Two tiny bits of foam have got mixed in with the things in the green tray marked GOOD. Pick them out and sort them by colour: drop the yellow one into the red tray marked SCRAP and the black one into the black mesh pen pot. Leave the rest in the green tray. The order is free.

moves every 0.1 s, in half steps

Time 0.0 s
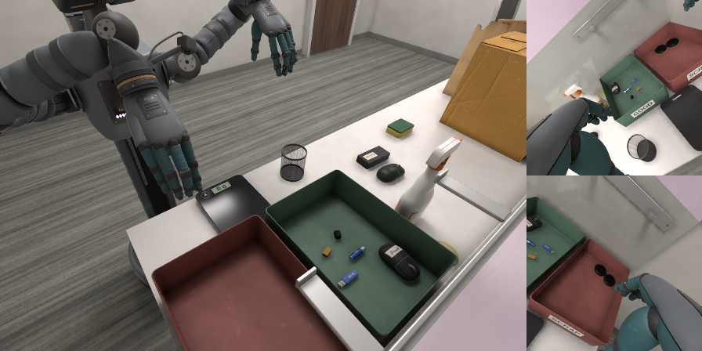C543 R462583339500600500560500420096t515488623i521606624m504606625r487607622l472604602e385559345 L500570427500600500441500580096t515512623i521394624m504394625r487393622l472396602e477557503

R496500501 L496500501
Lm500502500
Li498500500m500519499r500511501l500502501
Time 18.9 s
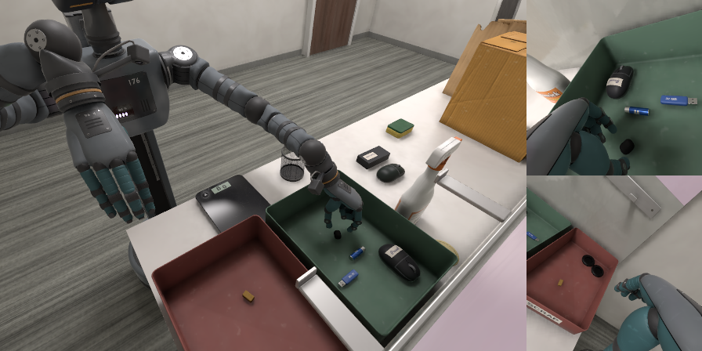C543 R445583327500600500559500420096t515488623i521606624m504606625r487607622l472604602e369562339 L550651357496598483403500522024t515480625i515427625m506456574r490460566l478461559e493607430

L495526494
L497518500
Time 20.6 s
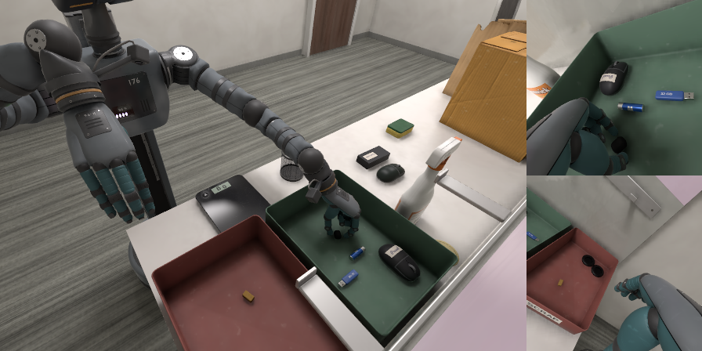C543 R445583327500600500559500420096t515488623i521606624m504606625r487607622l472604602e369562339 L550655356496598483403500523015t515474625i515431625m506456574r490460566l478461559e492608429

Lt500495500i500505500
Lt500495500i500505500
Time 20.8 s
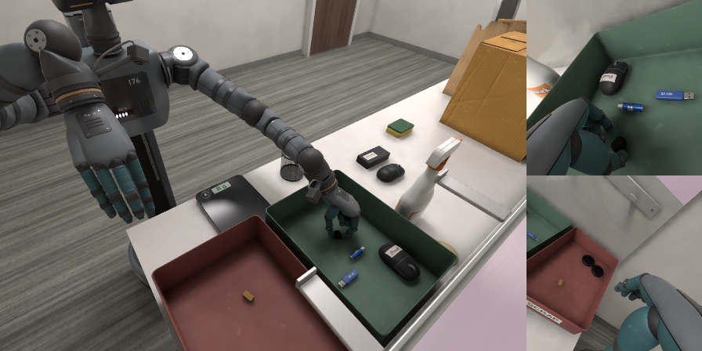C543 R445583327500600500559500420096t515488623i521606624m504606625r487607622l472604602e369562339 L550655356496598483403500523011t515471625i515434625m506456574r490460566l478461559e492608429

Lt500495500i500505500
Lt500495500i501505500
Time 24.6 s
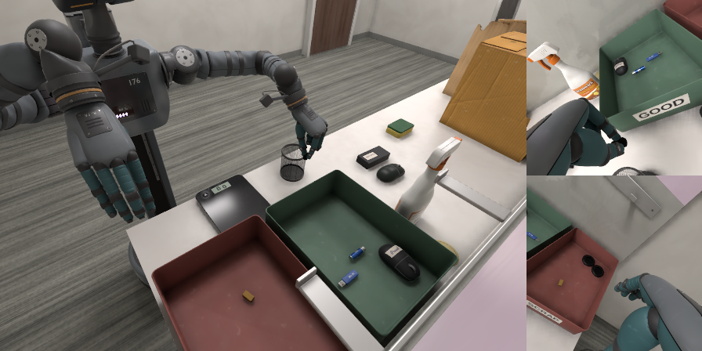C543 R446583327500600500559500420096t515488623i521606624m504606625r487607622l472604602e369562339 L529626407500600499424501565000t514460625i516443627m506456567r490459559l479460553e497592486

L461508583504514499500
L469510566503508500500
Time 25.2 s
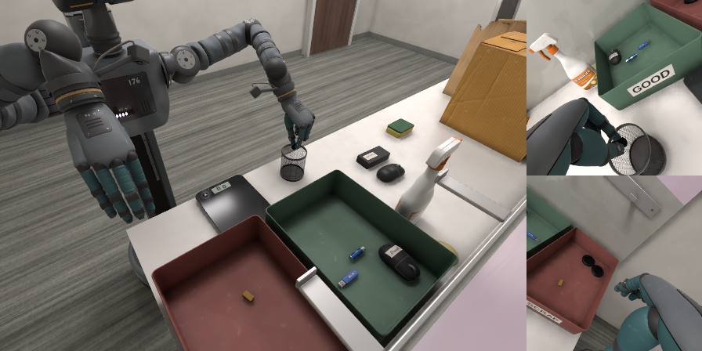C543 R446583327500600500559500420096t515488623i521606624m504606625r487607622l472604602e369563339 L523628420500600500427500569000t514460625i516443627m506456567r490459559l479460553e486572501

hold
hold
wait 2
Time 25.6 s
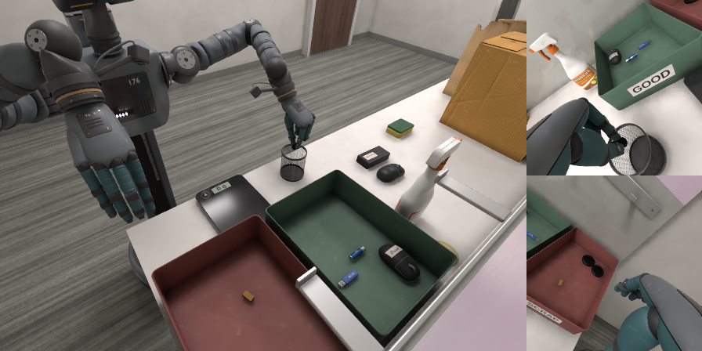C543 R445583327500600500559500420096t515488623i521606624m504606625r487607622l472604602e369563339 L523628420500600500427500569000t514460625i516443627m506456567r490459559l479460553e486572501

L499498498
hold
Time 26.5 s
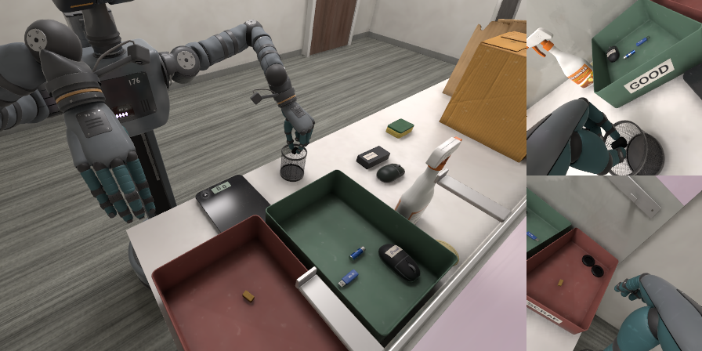C543 R446583327500600500559500420096t515488623i521606624m504606625r487607622l472604602e369563339 L524633419500600500427500569008t515469625i515437626m506456571r490460563l478460556e487573500

Lt500507500i500494500m500500502r500500502
Lt500502500m500500502r500500502
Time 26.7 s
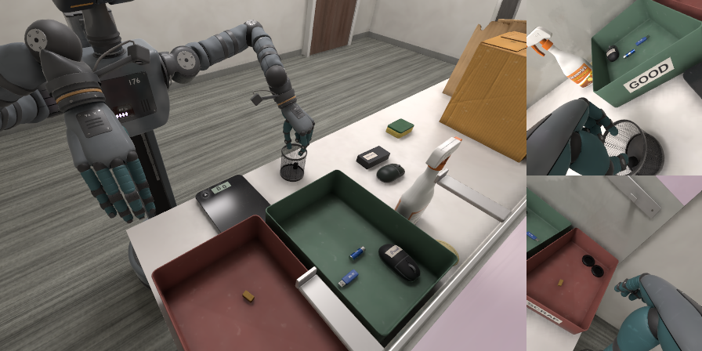C543 R446583327500600500559500420096t515488623i521606624m504606625r487607622l472604602e369563339 L524634419500600500427500569018t515476624i515431625m506456571r490460565l478460558e487573500

Lm500500502r500500501l500501501
Lt500499500i500501500m500500502
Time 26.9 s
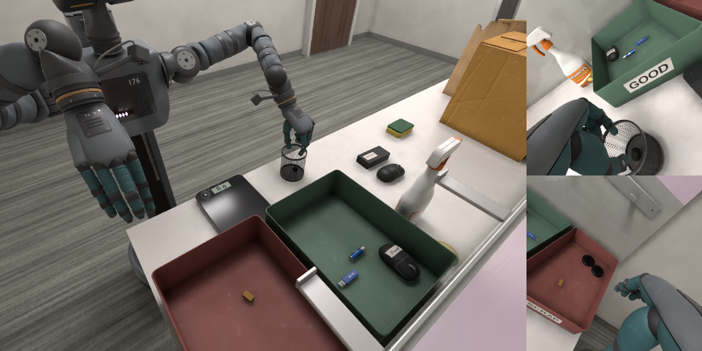C543 R445583327500600500559500420096t515488623i521606624m504606625r487607622l472604602e369563339 L524634419500600500427500569018t515476625i515430626m506456573r490460566l478460558e487573500

L496486501t500505500i500496500
L496466501t500511500i500490500l501500501
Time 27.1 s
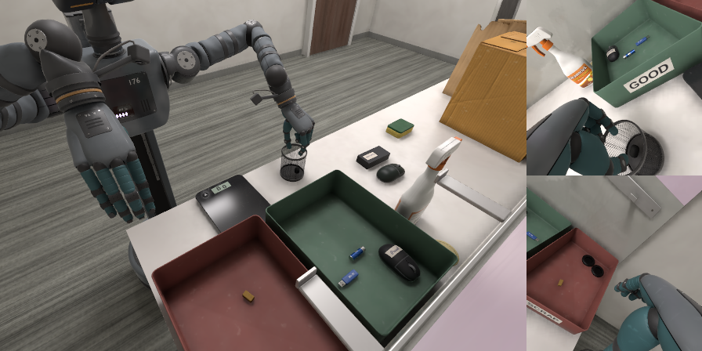C543 R446583327500600500559500420096t515488623i521606624m504606625r487607622l472604602e369563339 L523633419500600500427500569018t515476625i515430626m507456574r490460566l478461559e487573501

L493444503t500516500i500485500
L488428507t500516500i500484500l501500501e492496509
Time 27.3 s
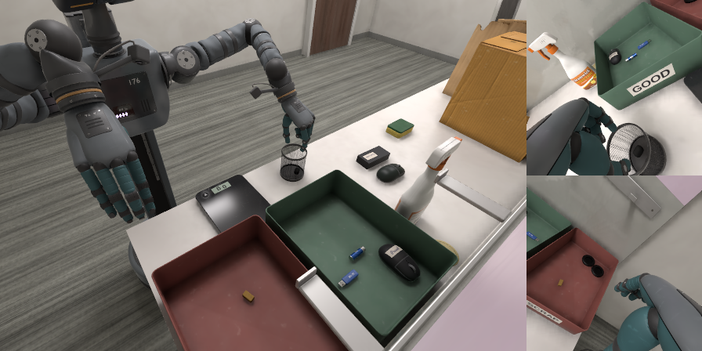C543 R446583327500600500559500420096t515488623i521606624m504606625r487607622l472604602e369563339 L523627420500600500427500569032t515485625i515421626m506456574r490460566l479460559e486572501

L482424509e493500508
L476428509e493498508
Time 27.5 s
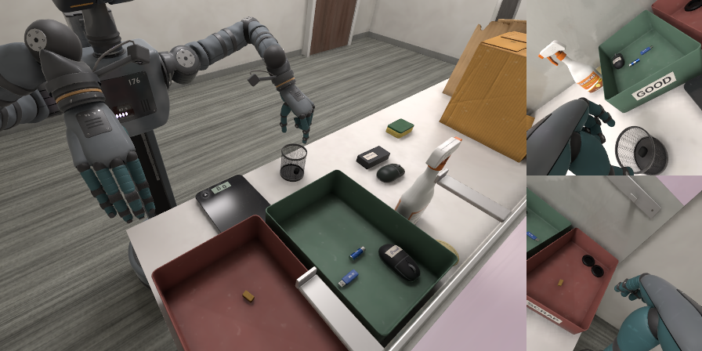C543 R445583327500600500559500420096t515488623i521606624m504606625r487607622l472604602e369562339 L522621420500600500427500569043t515493625i515413626m506456574r490460566l479460560e485571503

L478444508
L482460507
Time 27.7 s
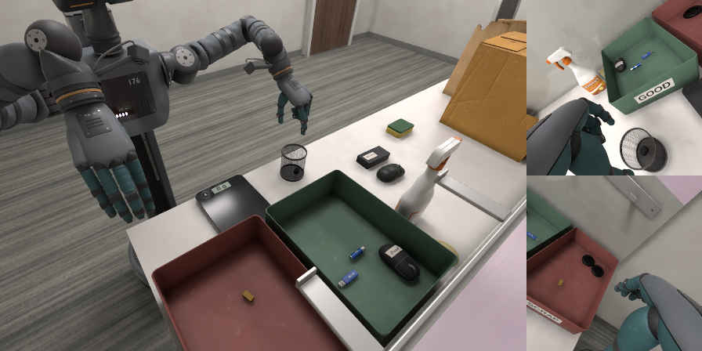C543 R445583327500600500559500420096t515488623i521606624m504606625r487607622l472604602e369563339 L519613421500600500427500569047t515496625i515411626m506456574r490460566l479461560e484571503

L488476504
L493490503
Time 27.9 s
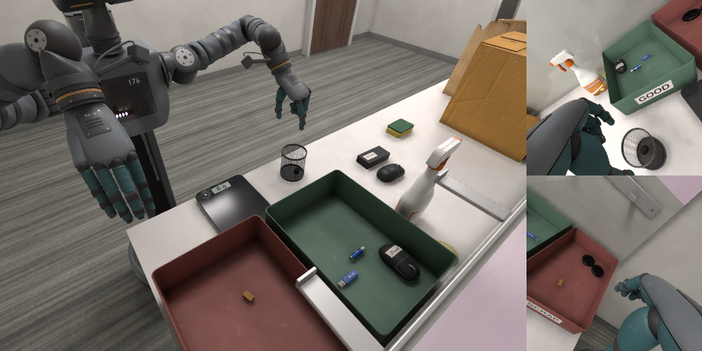C543 R445583327500600500559500420096t515488623i521606624m504606625r487607622l472604602e369563339 L518609422500600500427500569048t515496625i515410626m506456574r490460566l479461560e483570504

L497498503
hold
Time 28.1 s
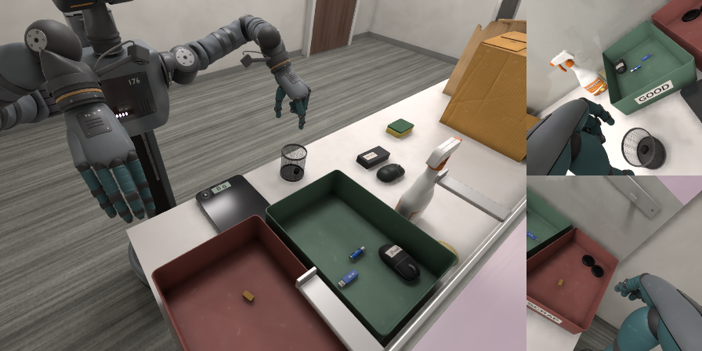C543 R445583327500600500559500420096t515488623i521606624m504606625r487607622l472604602e369563339 L518609422500600500427500569048t515496625i515410626m506456574r490460566l479461560e483570504

hold
hold
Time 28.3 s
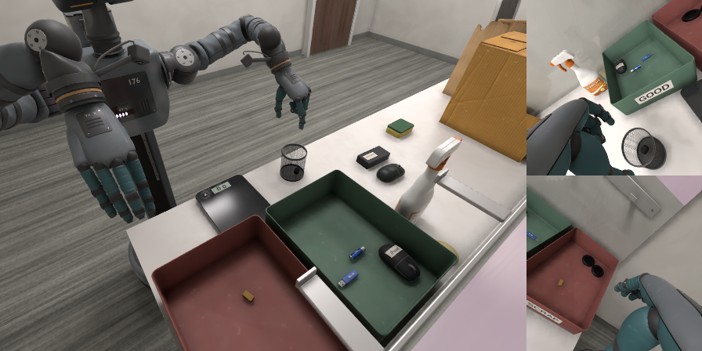C543 R446583327500600500559500420096t515488623i521606624m504606625r487607622l472604602e369563339 L518609422500600500427500569048t515496625i515410626m506456574r490460566l479461560e483570504

hold
hold
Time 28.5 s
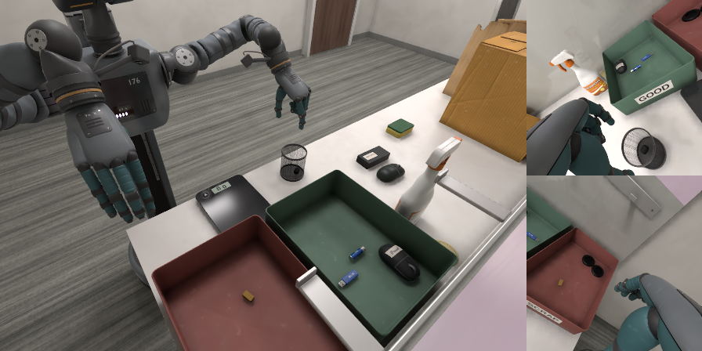C543 R446583327500600500559500420096t515488623i521606624m504606625r487607622l472604602e369563339 L518609422500600500427500569048t515496625i515410626m506456574r490460566l479461560e483570504

hold
hold
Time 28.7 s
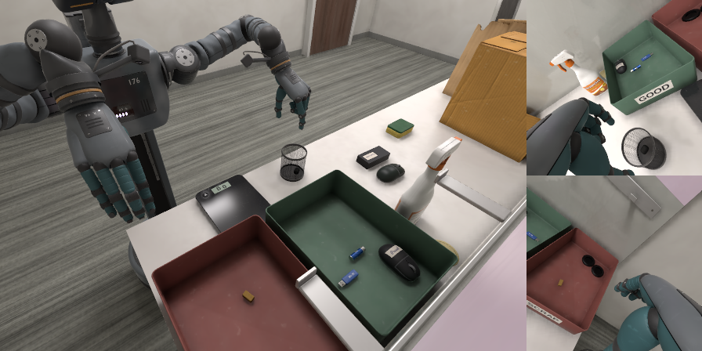C543 R445583327500600500559500420096t515488623i521606624m504606625r487607622l472604602e369563339 L518609422500600500427500569048t515496625i515410626m506456574r490460566l479461560e483570504

done
